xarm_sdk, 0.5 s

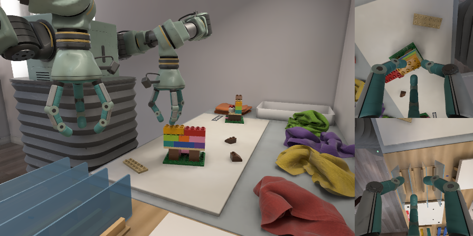R 381 -300 191, 0 0 -100, 79 -61 0, 47, tips 0 -32 147, 28 16 147, -27 16 146. L 424 -17 149, 0 0 -100, -96 -28 0, 36, tips 0 26 146, 23 -13 146, -22 -13 146. Base. Camera 758 -608 317, -45 86 -24, 89 46 0
right.set_servo_cartesian([381.2, -300.5, 190.5, -180.0, 0.0, 52.2])
right.set_gripper_position(283)
right.move_thumb(0.0, -31.7, 146.8)
right.move_index(27.6, 15.6, 146.7)
right.move_middle(-27.3, 15.6, 146.5)
left.set_servo_cartesian([424.0, -16.6, 148.7, 179.9, -0.2, -73.7])
left.set_gripper_position(213)
left.move_thumb(0.0, 25.6, 146.1)
left.move_index(22.7, -13.1, 146.0)
left.move_middle(-22.2, -12.7, 146.3)
base.move(0.0, 0.0, 0.0)

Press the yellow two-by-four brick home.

right.set_servo_cartesian([381.3, -300.4, 190.5, -180.0, 0.0, 52.2])
right.move_thumb(0.0, -31.8, 146.8)
right.move_index(27.7, 15.6, 146.7)
right.move_middle(-27.3, 15.6, 146.7)
left.set_servo_cartesian([435.5, -12.3, 149.1, 179.9, -0.2, -73.7])
left.set_gripper_position(128)
left.move_thumb(0.0, 17.8, 146.1)
left.move_index(17.9, -10.0, 146.1)
left.move_middle(-14.9, -8.9, 146.4)
base.move(-0.1, 0.0, 0.0)
